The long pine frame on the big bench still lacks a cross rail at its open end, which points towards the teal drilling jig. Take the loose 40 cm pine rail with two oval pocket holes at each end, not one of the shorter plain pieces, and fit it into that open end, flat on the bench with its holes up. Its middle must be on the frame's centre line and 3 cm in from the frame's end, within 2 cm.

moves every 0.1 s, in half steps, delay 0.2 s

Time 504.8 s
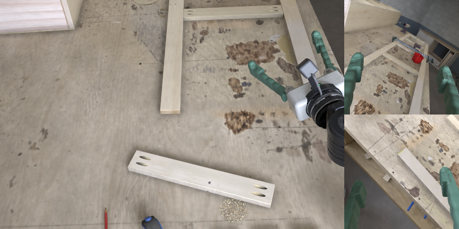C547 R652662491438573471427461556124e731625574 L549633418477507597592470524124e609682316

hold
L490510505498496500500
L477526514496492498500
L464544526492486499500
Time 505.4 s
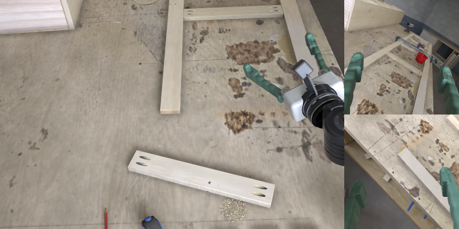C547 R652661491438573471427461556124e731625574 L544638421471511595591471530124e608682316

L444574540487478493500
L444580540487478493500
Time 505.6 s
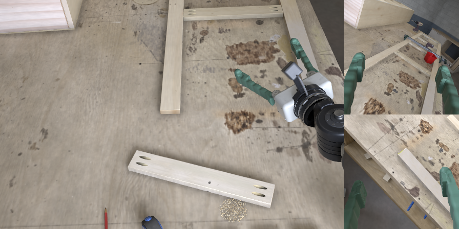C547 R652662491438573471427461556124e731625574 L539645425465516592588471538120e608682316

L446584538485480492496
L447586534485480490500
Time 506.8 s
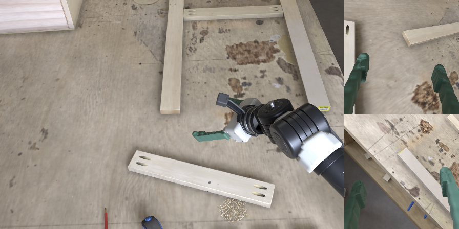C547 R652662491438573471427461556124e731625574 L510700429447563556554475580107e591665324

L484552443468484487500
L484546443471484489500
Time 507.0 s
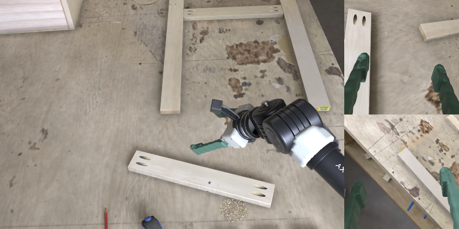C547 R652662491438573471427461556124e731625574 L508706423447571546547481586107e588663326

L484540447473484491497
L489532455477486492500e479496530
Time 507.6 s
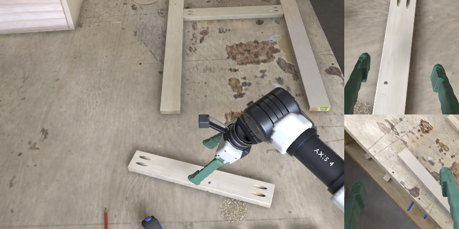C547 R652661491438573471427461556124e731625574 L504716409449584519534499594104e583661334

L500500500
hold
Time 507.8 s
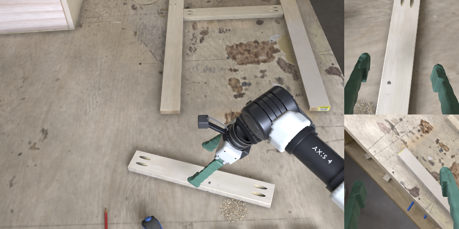C547 R652662491438573471427461556124e731625574 L504717408449584518534500594104e583661334

hold
L500504502500500500490
L494518501500498500500
L488534501500498500479
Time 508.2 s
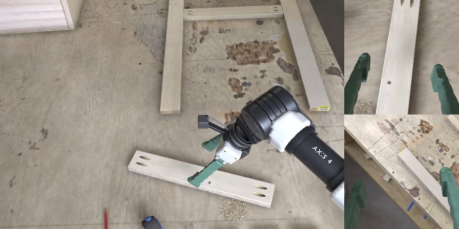C547 R652662491438573471427461556124e731625574 L504717408449584518534500594104e583661334

L486544503
L488546501502498500496
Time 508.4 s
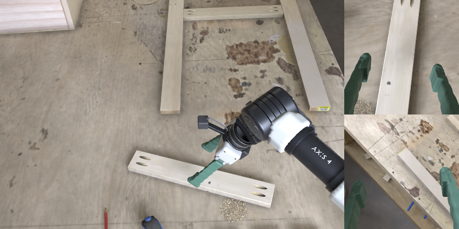C547 R652661491438573471427461556124e731625574 L503719409449584518533500594090e583663335

L492540501
L496528500500500500500
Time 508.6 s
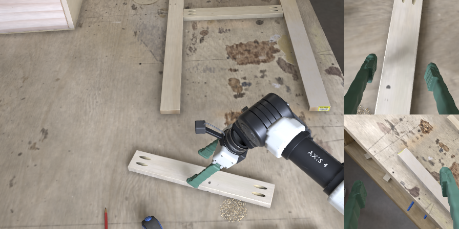C547 R652662491438573471427461556124e731625574 L502724409449584518533500594081e583665335

L500514500
L500504500
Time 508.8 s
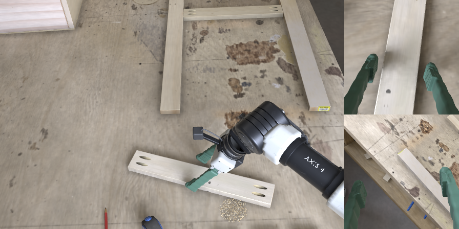C547 R652662491438573471427461556124e731625574 L501728409449584518533499595080e583666336

hold
L500500500500500500470
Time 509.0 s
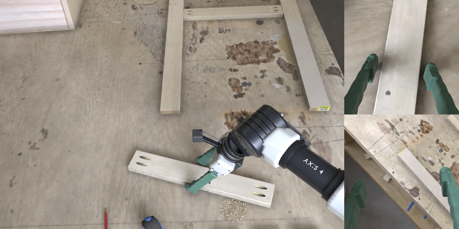C547 R652662491438573471427461556124e731625574 L501729409449584518533500594080e584666336

hold
hold
hold
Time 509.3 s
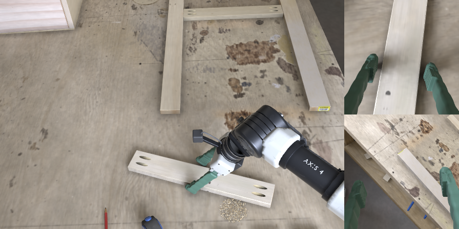C547 R652661491438573471427461556124e731625574 L501729409449584518533500594080e584666336

hold
hold
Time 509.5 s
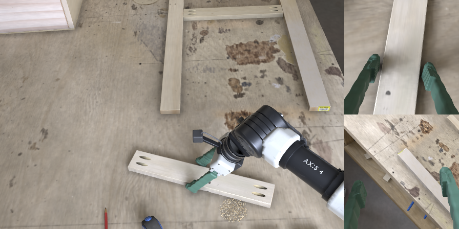C547 R652662491438573471427461556124e731625574 L501729409449584518533500594063e584666336

hold
hold
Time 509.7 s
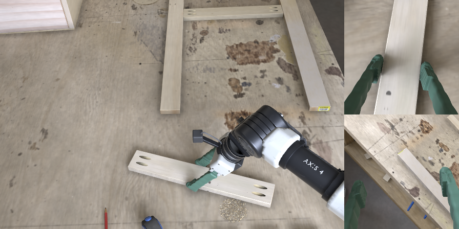C547 R652662491438573471427461556124e731625574 L501729409449584518533500594063e584666336

L503480508
L510460517
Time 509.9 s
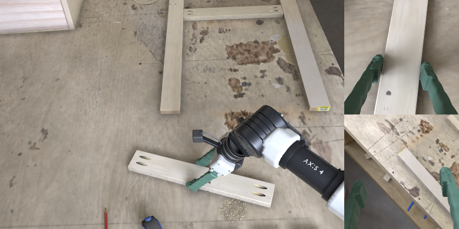C547 R652662491438573471427461556124e731625574 L501729409449584518533500594062e584666336

L520446538500498500500e483490526
L530446555500496500500e474482539
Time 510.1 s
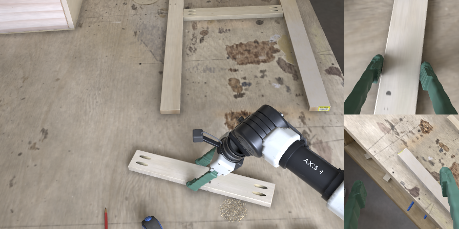C547 R652662491438573471427461556124e731625574 L502727410449584518533500594062e583666337

L530460557500494500500e474482541
L527474551500494500500e479492544
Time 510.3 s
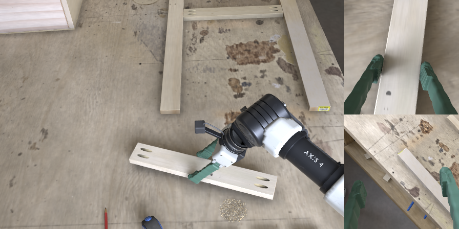C547 R652661491438573471427461556124e731625574 L504721415449584518532499595062e580664341

L525482548500494500500e480492544
L525482546500494500500e478472539
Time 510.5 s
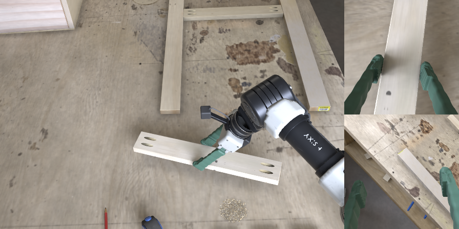C547 R652662491438573471427461556124e731625574 L508718421448584517529499596062e578663345

L525484548500494500500e475456535
L525486548500494500500e476448539
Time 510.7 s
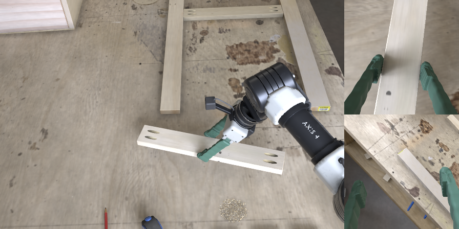C547 R652662491438573471427461556124e731625574 L510716426447584515527499596062e575660350

L527488547500492500500e476446543
L527490547500492500500e479444546
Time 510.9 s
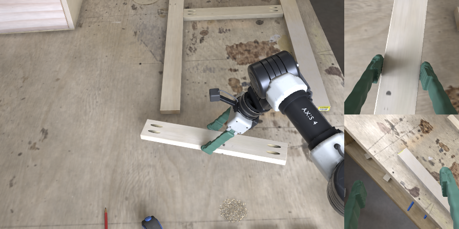C547 R652662491438573471427461556124e731625574 L513714431447583514525500597062e573655354

L529492551500492500500e480440558
L532492555500490500500e483442564
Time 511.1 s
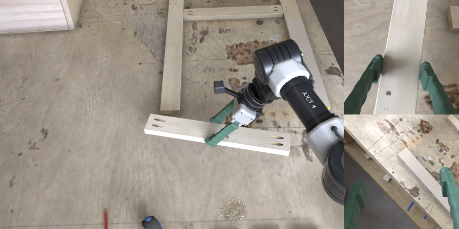C547 R652662491438573471427461556124e731625574 L516713436446583512521499598062e570649359

L534492559498490500500e486442580
L540494572500488500500e490436598
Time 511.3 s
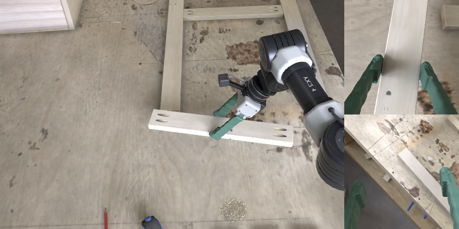C547 R652662491438573471427461556124e731625574 L519713442445583511518499598062e568643366

L545500586500486502500e496436617
L550504591498486502500e505446628
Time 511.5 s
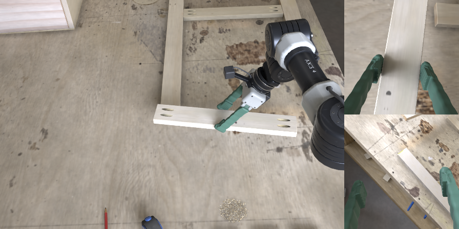C547 R652661491438573471427461556124e731625574 L522712449445583508514500599062e567636376

L552508591498488500500e518454631
L547518584500492500500e524460614
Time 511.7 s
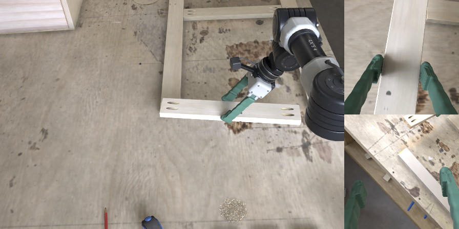C547 R652662491438573471427461556124e731625574 L527713458444583505508499600062e568630390

L540526572500496500500e529462600
L529534547500498500500e524474572
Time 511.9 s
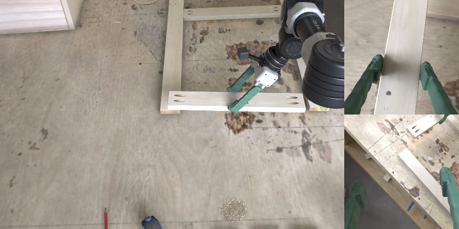C547 R652661491438573471427461556124e731625574 L533714468444583502504500600062e570626403

L517532528e515490543
L507520511e504496516
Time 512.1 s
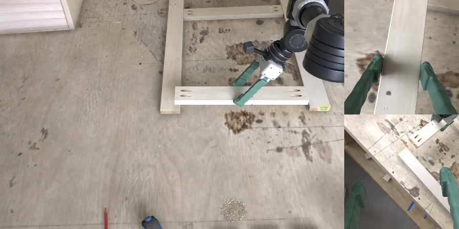C547 R652662491438573471427461556124e731625574 L536717476443582501502500600062e573623412

hold
L502498500
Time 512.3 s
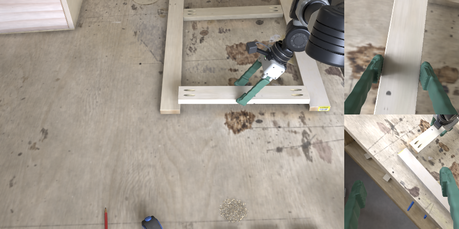C547 R652662491438573471427461556124e731625574 L538721478443582501502500600062e574623415

hold
hold
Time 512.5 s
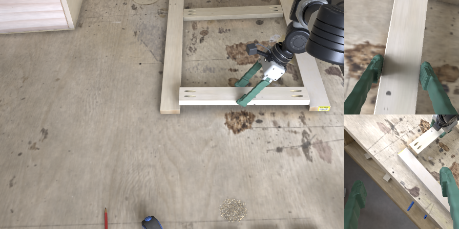C547 R652662491438573471427461556124e731625574 L538721478443582501502500600062e574622415

L500508500
L500516498500500502500
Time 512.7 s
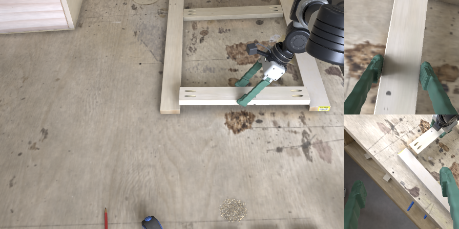C547 R652661491438573471427461556124e731625574 L538721478443582501502500600062e574622415

L502516498
L504510500
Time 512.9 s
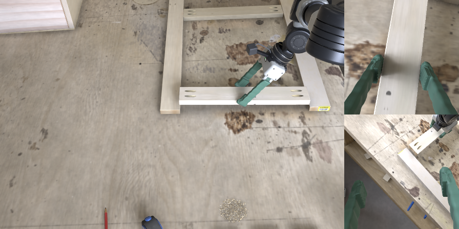C547 R652662491438573471427461556124e731625574 L538722478443582501502500600062e574624415

L506506499
L508506499
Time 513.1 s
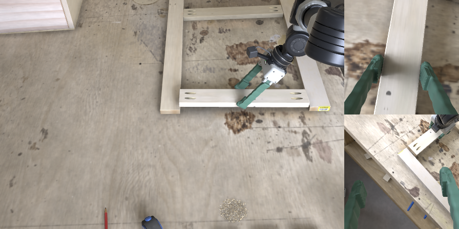C547 R652662491438573471427461556124e731625574 L538724478443582501502500600062e574624415

L506508499500500498500
L504510500500500496500
